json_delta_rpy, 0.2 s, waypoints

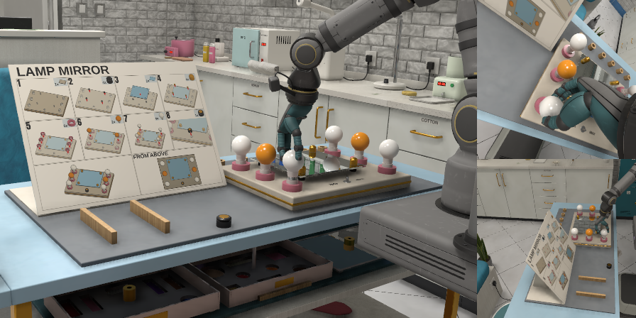R 365 188 946, -45 13 -89, 85 -23 -46, 34, tips 12 15 104, 20 62 105, 5 62 105. Base. Camera -549 951 1234, 80 -55 -24, -56 -83 4

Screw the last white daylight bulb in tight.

{"arm": {"position": {"x": -1.6, "y": -1.5, "z": -0.4}, "rotation": {"roll": -0.5, "pitch": -0.3, "yaw": -40.0}, "grip": 0.24, "thumb": {"thumb_x": 3.7, "thumb_y": 17.4, "thumb_z": -3.9}, "index": {"index_x": -0.5, "index_y": -8.6, "index_z": -1.3}, "middle": {"middle_x": 0.0, "middle_y": -8.4, "middle_z": -2.2}}, "base": {"forward": 0.1, "left": 0.1, "turn_left": 0.0}}
